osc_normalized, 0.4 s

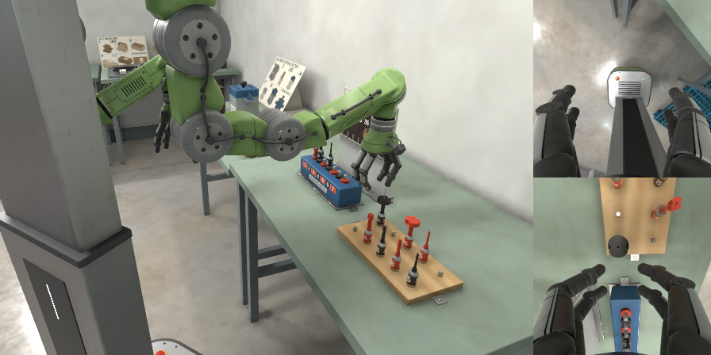R 482 -450 133, 0 1 -100, -78 62 0, 45, tips 18 -31 147, 18 30 147, -18 31 147, -18 -31 147. L 307 83 167, 0 0 -100, 0 -100 0, 126, tips 18 74 147, 18 -74 147, -18 -74 147, -18 74 147. Base. Camera -438 -663 588, 77 46 -44, 52 -86 0

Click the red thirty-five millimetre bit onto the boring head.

[-0.342, -0.471, -0.013, 0.000, 0.000, 0.000, 0.29, 0.000, 0.000, 0.000, 0.000, 0.000, 0.000, 0.000, 0.000, 0.000, 0.000, 0.000, 0.000, 0.000, 0.000, 0.000, 0.000, 0.000, 0.000, -1.00, 0.000, 0.000, 0.000, 0.000, 0.000, 0.000, 0.000, 0.000, 0.000, 0.000, 0.000, 0.000, 0.000, 0.000, 0.000]
